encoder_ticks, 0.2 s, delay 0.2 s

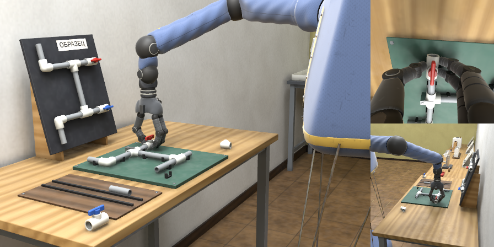R joints 98 47 -116 101 -69 2 -22, 755 -333 29, 0 1 -100, -97 25 1, 23, tips 0 -23 176, 15 22 178, -15 22 178. Torso joints 760. Base. Camera 130 1412 514, 26 -94 -22, -96 -26 -1
3167,2583,724,3199,1267,2071,1796,23,0,-23,176,15,22,178,-15,22,178,760,0,0,2048

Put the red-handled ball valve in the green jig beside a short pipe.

3165,2575,728,3199,1266,2071,1804,8,0,-10,170,15,11,174,-15,11,174,760,0,0,2048
